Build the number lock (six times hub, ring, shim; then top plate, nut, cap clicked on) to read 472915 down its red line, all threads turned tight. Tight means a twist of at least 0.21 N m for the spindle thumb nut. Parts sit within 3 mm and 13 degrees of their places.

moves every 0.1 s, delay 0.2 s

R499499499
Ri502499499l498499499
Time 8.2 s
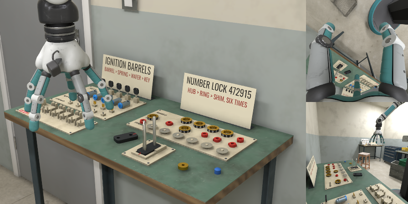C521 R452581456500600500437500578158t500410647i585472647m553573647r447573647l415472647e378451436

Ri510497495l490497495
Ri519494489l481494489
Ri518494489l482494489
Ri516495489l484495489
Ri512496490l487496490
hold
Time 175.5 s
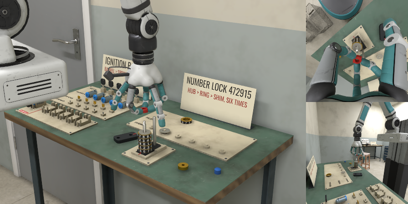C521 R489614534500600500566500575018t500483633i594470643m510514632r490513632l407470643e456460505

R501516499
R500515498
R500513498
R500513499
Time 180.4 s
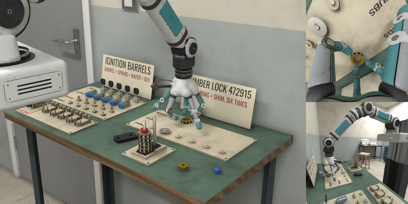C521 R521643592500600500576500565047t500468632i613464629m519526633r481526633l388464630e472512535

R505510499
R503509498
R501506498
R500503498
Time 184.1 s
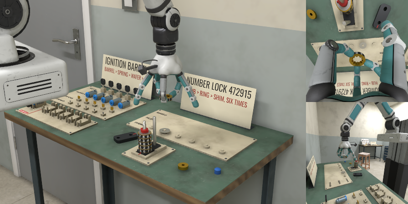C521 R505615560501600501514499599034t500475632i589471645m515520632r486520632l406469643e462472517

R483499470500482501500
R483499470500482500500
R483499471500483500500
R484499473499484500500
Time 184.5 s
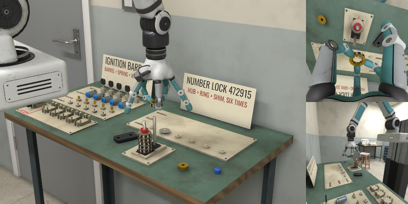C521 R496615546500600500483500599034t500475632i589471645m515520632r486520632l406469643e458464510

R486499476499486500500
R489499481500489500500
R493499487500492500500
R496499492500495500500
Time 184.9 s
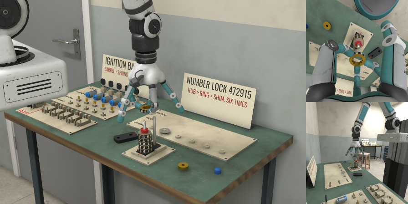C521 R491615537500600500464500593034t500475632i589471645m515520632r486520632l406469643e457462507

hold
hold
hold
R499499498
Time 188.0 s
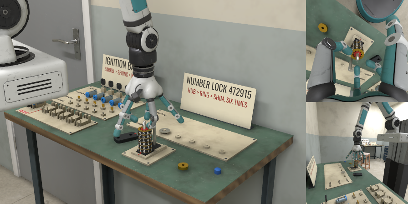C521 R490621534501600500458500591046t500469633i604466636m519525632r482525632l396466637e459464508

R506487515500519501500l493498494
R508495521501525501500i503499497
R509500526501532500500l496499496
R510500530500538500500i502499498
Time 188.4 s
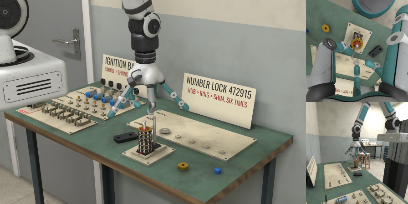C521 R491615540500600500479500598043t500471633i611464631m517524632r482524632l390464632e456462507

R511499532500541500500i504499497
R511500533500541500500l497499497
R511504532501541500500i501500498l497499498
R511510531501540500500
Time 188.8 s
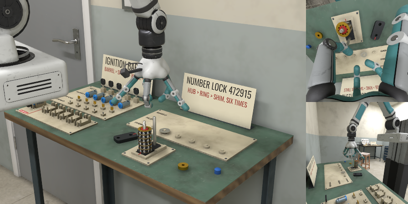C521 R497615555500600499543501590043t500471632i612464630m517524632r482524632l390464632e458467515

R510523528501535500500
R508534523500529500500i500500501
R505540514500520500500i499500501
R503539508501512499500i500500501
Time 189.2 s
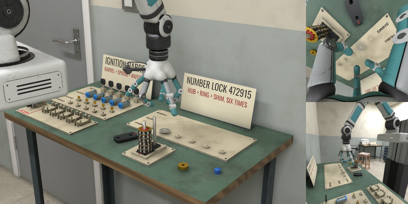C521 R501623567500600500580500560043t500471632i612464629m517524632r482524632l388464629e461475521

R501534503501506499500
R500527500501503500500
R500518499
R500510499
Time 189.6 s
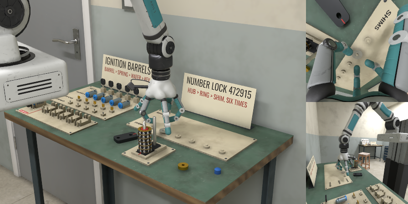C521 R502640571500600499589500545043t500471632i613463629m517524632r482524632l387463629e467491530

hold
R500500499
hold
hold
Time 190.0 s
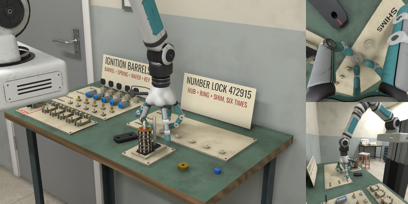C521 R502643571500600500589500545043t500471632i613464629m517524632r482524632l387463629e467493530

hold
R503500498
R507502497
R508504497
R506505498
R502505498
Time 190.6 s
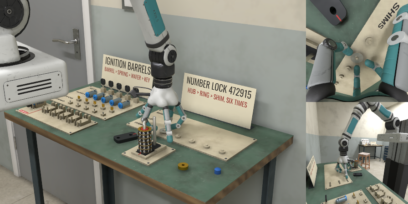C521 R504644571500600500589500545043t500471632i613464629m517524632r482524632l387463629e469495530

R501504498
R500502499
hold
hold
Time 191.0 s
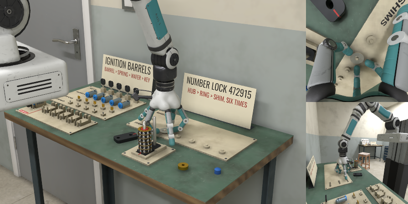C521 R505647570500600500589500545043t500471632i613464629m517524632r482524632l387463629e470497530

R500499498t500502500m499499500r501499500
Rt500506500m497496500r503496500
Rm495493500r505493500
Rt500505500m497496500r504495500
Rt500504500m497496500r503496500
Rt500499500m499499500r501500500
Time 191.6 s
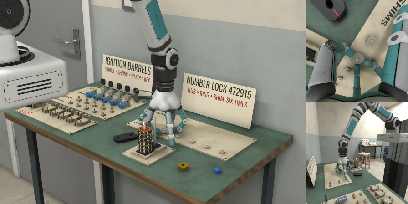C521 R505647570500600500589500545033t500476633i613464629m514520633r485520633l387463629e470497530

Rt500501498i499500501m498497498r501499498l502501502
Rt500502497i496501504r502498497l505502504
Rt500503498i493502506l506502505
R500496499t500503499i493502506m498497498r501498500l506502505
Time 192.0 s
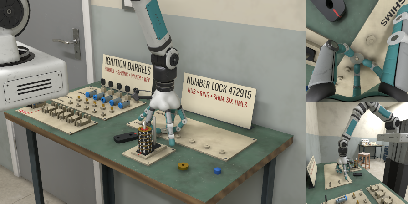C521 R505647570500600500589500545031t500476632i612464630m514519633r487518632l388464630e470497530

R500493499i494502505l506502505
R500491499i494502504l506502505
R500489499l506502504
R499487498i496501503l506502504
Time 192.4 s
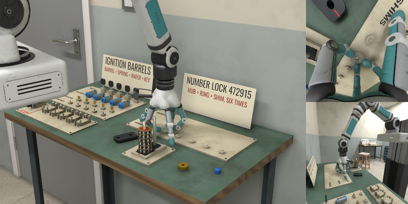C521 R505645570500600500589500545029t500477632i605466636m513518632r487518632l395466636e469496530

R499483498i495502503l507502504
R499472497500499500500
R498460494500498500500i498501501m499497499l505501503
R495454488500495500500i497501501
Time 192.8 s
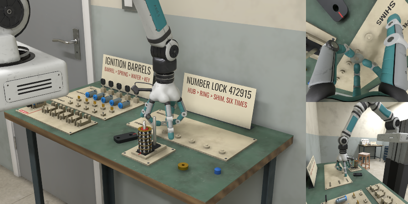C521 R505636570500600500589500546029t500477632i598468641m513518632r487518632l403469641e467489528

R492455481500492500500i496501502
R489463473500488500500
R486472465500485500500
R484484461499483500500
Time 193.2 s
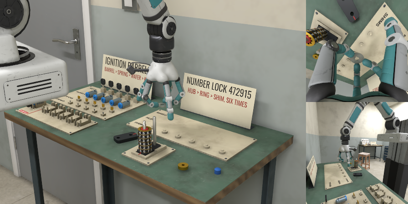C521 R502620564500600501584499554029t500477632i595469642m513518633r487518632l406469643e462476521

R483493460499482500500
R483497462500482501500
R484498463500483501500
R487498468499486500500
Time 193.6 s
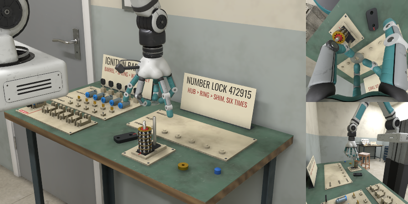C521 R495614548500600500567499574029t500477632i593470643m514518633r487518632l406469643e457465511

R490498475499489500500
R493499483500493500500
R495499489500496500500
R498499494
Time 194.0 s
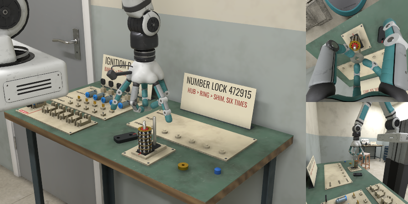C521 R490613536500600500551500586029t500477632i593470643m514518633r487518632l406469643e455460505

hold
hold
hold
hold
hold
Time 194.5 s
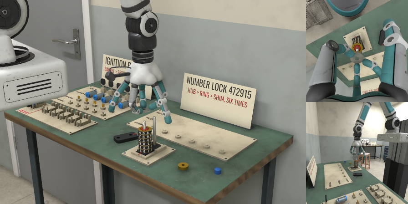C521 R489613534500600500550500587029t500477632i593470643m514518633r487518632l406469643e455459504

hold
R500505499
R500511499
R500516499
R500517499
R500515499
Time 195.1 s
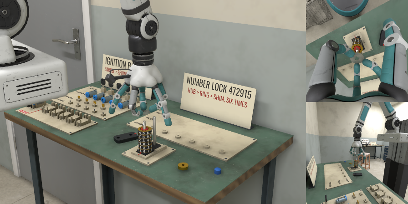C521 R489616534500600500550500587029t500477632i593470643m514518633r487518632l406469643e457461506

R499512499
R499511498
R500511498
R500510499
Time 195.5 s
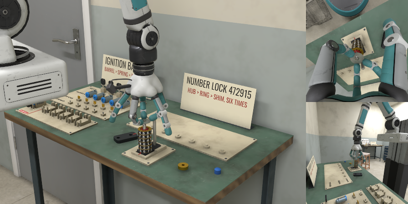C521 R489623534500600500550500587029t500477632i593470643m514518633r487518632l406469643e461466510

R500507499
R500503499m499496497r500498499
hold
hold
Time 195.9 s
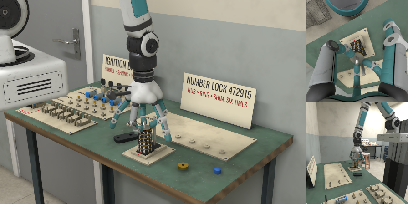C521 R489627534500600500550500587029t500477632i593470643m514518633r487518632l406469643e463469511

Rt500502499m499498498
Rt500501500m499499500r501500500
R500498498t500499500m500501500r500501500
hold
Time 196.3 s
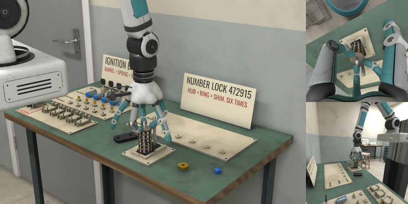C521 R489628534500600500550500587029t500476632i593470643m514518632r486517632l406469643e463469511

R499497499t500498500m501501500r499501500
R499496499m501501500r499502500
R500494499t500497500i505499497m503504500r497504500l496499497
R500490498t500496500i511496493m503505500r497505500l489497493
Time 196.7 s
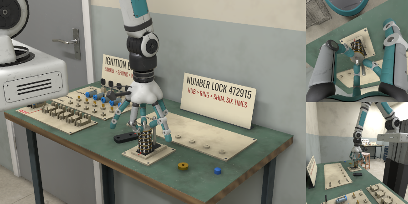C521 R489627534500600500550500587031t500475632i593470643m514518632r486518632l406469643e463469511

R500482498i513496492l485495490
R500476498i512496492l487496491
R500475499i510497492r499502500l491497493
R500479499l495498495
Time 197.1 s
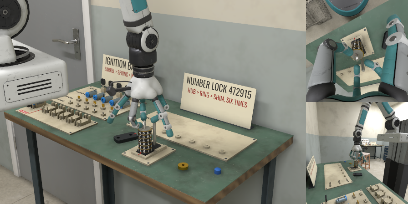C521 R489622534500600500550500587040t500471633i602467638m517523632r484522632l397467637e460465509

R499486499500499500500i504499496
R499491499
Rl498500499
hold
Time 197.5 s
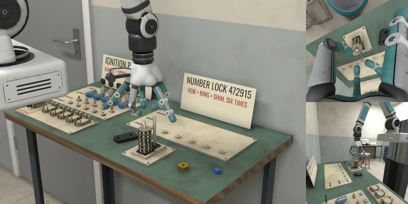C521 R489614534500600500549500587043t500471633i609465633m517524633r483524632l389464630e455460504

hold
Rt500497503i502499498m501502503r499502503l502501502
Rt500485511i496501503m509512511r491512511l508502507
Rt500464516i486504509m522530516r478530517l517505513
